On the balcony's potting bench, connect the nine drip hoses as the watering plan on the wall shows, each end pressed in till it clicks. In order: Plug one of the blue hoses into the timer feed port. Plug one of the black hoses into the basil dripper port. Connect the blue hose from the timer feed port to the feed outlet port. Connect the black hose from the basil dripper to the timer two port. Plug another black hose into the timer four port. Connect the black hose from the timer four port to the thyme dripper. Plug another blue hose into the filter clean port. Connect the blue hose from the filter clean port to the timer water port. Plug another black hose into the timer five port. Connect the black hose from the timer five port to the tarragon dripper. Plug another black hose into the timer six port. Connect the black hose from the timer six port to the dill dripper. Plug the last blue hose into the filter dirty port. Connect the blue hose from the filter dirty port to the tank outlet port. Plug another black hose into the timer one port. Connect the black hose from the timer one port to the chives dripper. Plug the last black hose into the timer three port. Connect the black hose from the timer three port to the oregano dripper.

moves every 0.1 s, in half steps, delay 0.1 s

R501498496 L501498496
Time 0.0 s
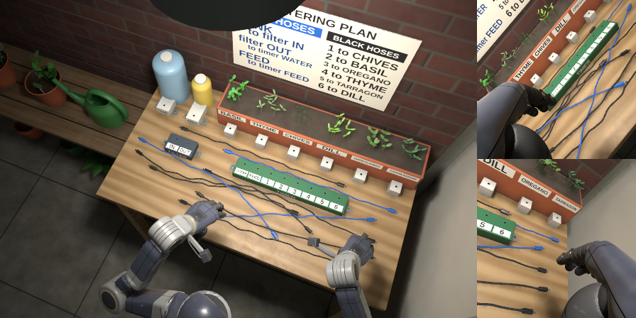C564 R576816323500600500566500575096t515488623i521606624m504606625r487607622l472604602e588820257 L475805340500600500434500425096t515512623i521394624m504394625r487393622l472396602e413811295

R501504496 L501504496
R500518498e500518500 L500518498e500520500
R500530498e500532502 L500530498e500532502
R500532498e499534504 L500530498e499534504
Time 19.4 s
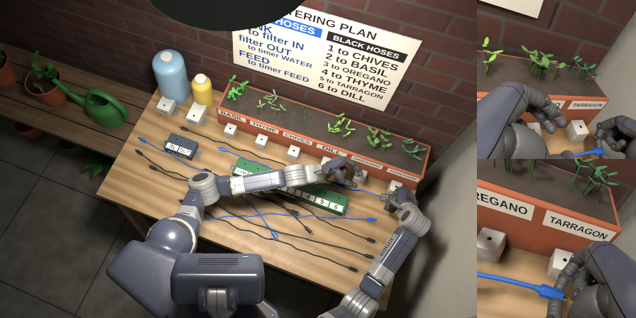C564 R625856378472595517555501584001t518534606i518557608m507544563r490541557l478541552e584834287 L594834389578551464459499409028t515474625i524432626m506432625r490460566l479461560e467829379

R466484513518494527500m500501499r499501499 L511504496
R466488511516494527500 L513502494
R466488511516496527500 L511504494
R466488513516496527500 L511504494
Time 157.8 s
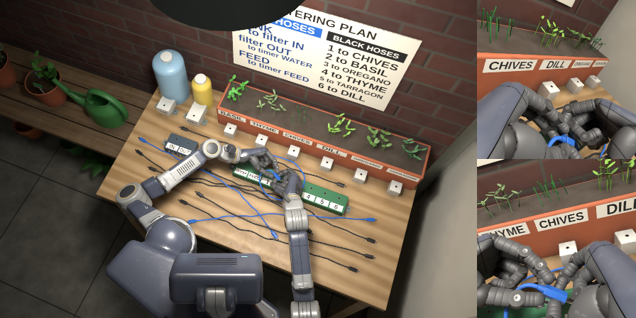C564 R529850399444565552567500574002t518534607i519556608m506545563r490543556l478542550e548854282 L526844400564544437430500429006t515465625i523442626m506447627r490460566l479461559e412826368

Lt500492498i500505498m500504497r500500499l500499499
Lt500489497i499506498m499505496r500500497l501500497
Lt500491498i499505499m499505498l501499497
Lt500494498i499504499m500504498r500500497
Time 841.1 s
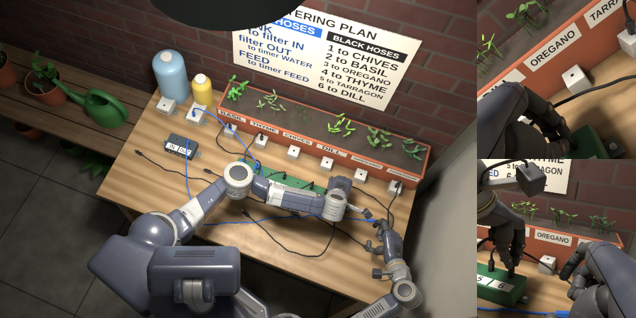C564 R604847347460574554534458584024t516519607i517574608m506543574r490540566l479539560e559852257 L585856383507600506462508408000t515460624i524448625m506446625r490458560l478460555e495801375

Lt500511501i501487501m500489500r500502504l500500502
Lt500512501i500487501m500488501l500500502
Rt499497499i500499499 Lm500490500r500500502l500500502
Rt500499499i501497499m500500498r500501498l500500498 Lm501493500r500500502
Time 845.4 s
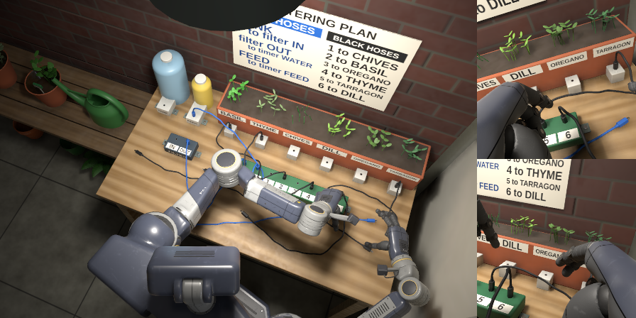C564 R604833347460574554534458584094t517491624i522603625m506597626r490541566l479539560e566848256 L576828360536593491476500403072t515512623i515395624m506456574r490460566l479461559e487795383

Rt499498500m500507500
Ri500501500
B501505505
Ri500502500 B503516516
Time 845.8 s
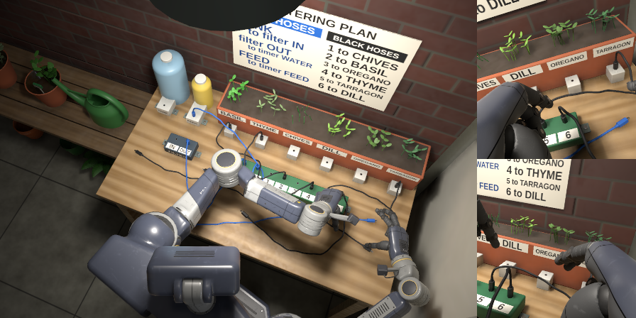C564 R604833347460574554534457584096t515488623i524604625m506606626r490541566l479539560e566848256 L576828360536593491476500403072t515512623i515395624m506456574r490460566l479461559e487795383

B506531530
B508544543
B509552551
Ri500502499 B509554553
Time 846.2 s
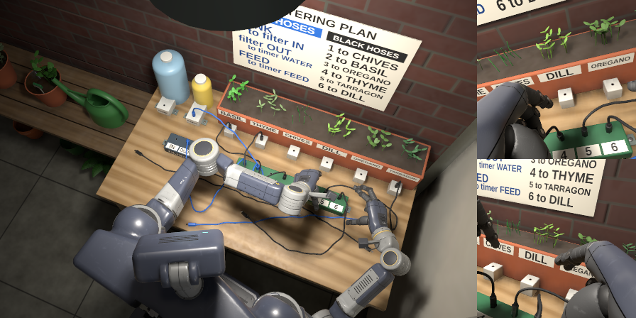C564 R585833372455574549525458587096t515488623i524604625m506606626r490541566l479539560e559848274 L556828382537593495486500401072t515512623i515395624m506456574r490460566l479461559e469795393

B509551550
B507543542
B505530531
B503515516
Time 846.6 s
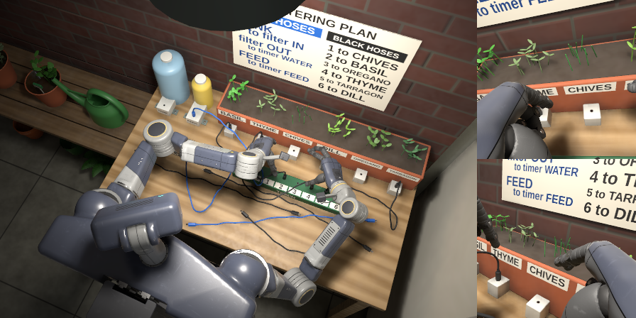C564 R554833403449575542512458590096t515488623i523602626m506606626r490541566l479539560e542848303 L524828409538593500500500400072t515512623i515395624m506456574r490460566l479461559e436795408

hold
hold
hold
hold
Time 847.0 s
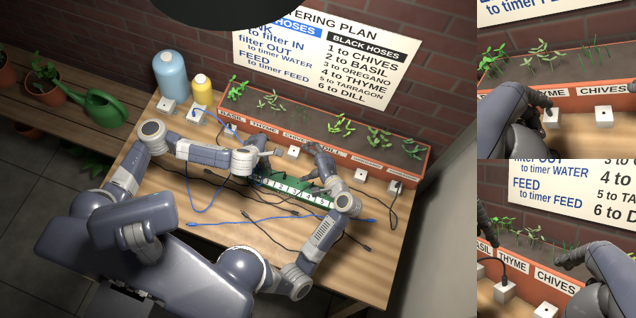C564 R553833405447574542512457590096t515488623i523601626m506606626r490541566l479539560e539848308 L522828410537593501502500400072t515512623i515395624m506456574r490460566l479461559e430795409

hold
hold
L498498500
hold
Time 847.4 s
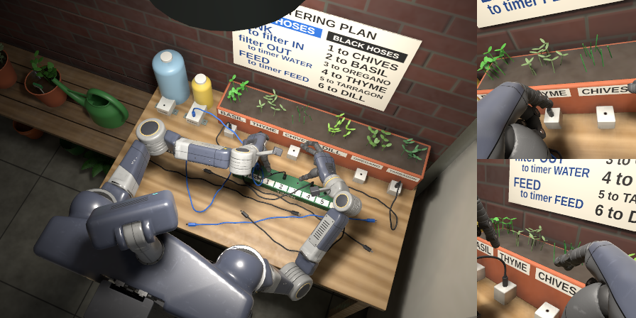C564 R551833406448574542511458590096t515488623i523601626m506606626r490541566l479539560e539848308 L521828412537593501502500400072t515512623i515395624m506456574r490460566l479461559e430795410

hold
hold
hold
hold
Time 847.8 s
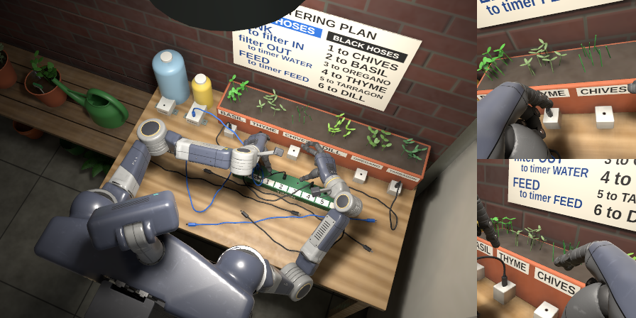C564 R552833405447574542511458590096t515488623i523601626m506606626r490541566l479539560e539848308 L521828411537593501502500400072t515512623i515395624m506456574r490460566l479461559e430795410

hold
R494498489497498504500t500510502i500497500m500495500 L488502484501510504500t500495501i500505501
R487498478493496507500t500516502i500491500m500489500 L479506466505520509500t500489501i500511501
R482496469488492510500t500515501m500489500 L472510455506526513500t500488501i500513501
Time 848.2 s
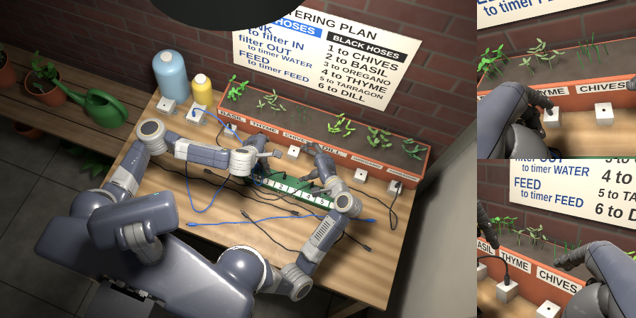C564 R551833404446574540511459591092t515493624i523598627m506603626r490541566l479539560e539848308 L520829409535594500497501400067t515509624i515398625m506456574r490460566l479461559e429795410

R479496464486490512500t500510499m500489499 L469510451506528515500t500489499i500513494
R479496462486490514500t500508500i501494499m500489500 L469510451504530515500t500489493i500513487e487494506
R480498460486490514500t500512500i500491500m500488500 L469510449504532515500t500487485i501512483e487492506
R480498460486490514500t500513500i500490500m500488500 L469510449506532513500t501489484i501510488e489494504
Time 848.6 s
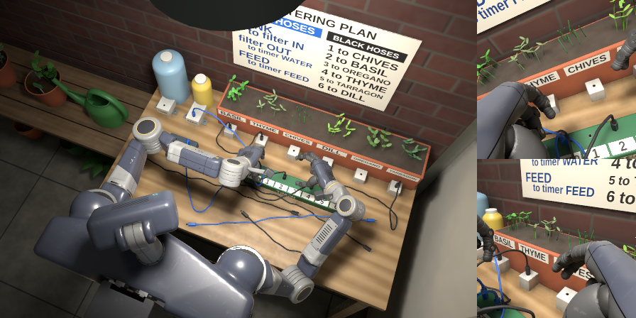C564 R547833396436572528508470595065t515508625i524589626m506588625r490541566l479539560e540848306 L514831398524597497474504403041t515493621i515418616m506456574r490460566l479461559e427795411

R478498460486490514500i500490500m500488500 L469512449506532513500t501489489i501510495e491496503
R478498460486490514500t500509500i500489500m500488500 L467514448506532515500t501488495i501510499e496496501
R480498460486492514500t500507500i500488500m500493500 L467520448506530515500i501505500e498498502
R479496462486490514500t500502500i500494500m500495500 L469536449506530515500t501491499i501505500e500504500
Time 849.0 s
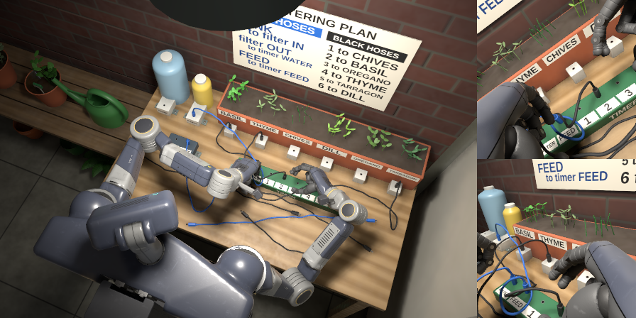C564 R542833385426566514504483598035t515522625i524573626m506572625r490541566l479539560e539848304 L506835386511599498449504414018t517476607i517431608m506456574r490460566l479461559e425794412

R477498462486490514500m500499500 L471552449504530515500t500503500i500501500
R478498460486490514500t500504499i500497499m500497499r500500499l500500499 L476572460504524511500t500504499i500502499m500500497r500499498l500500498
R478498460486490514500t500503500m500498500r500499500l501500500 L482586471503516509500t501500500i500502500m500501500r499500500l500501500e499538494
R479498464486490514500t500503499e505496483 L487588480501510506500t500497500m500500501r500500501l500500501e499536494
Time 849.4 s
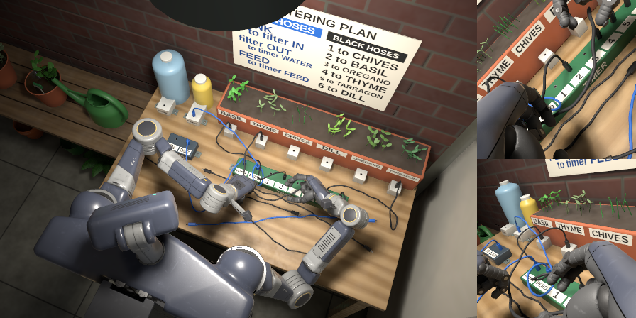C564 R538832377420559503498492600030t515525624i524569625m506569625r490540565l478539559e539848302 L501848377502600500435501424018t517477606i517433607m506456573r490460565l479461558e425797411

R483500467488492512500t500499500i500501500m500501500r500500501e510494475 L492584489502506502500t500496500l500500501e497536493
R486500474491494509500t500499500i500500501m501500500e507494479 L495572493500504500500t499500500e495532493
R489498482493496507500e506494487 L496556497500502500500t500498499i500503499m500500498r500500498l500500499e495526493
R491498491i500499500m500499500 L496530499t500498500i500501500m499500500r499500500l501500500
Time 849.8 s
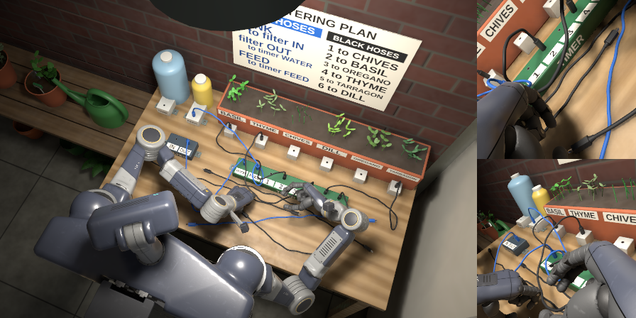C564 R535832371415552494493501600029t515525624i524569626m506569625r490540566l479539560e540848298 L500866375500600500431500427014t517474606i517435608m506456574r490460566l479461560e425805410

Lt500499500i500502500m500500499
R496498497500498500500 L498498500t500498500i500502500m500500498r500499498l500500498
Lt501499500i500499500m500500501r501500500l500500501
R498498500 Lr500500501l500500501
